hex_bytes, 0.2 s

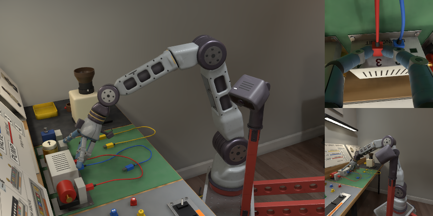R -315 639 976, -50 81 -31, 45 -6 -89, 11, tips 19 -15 145, 18 12 146, -18 103 128, -18 -103 129. Base. Camera 698, -1 42 91, 100 1 0

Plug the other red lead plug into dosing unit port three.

800800800800800800B9880078080080088D81A800800800800800800800800800
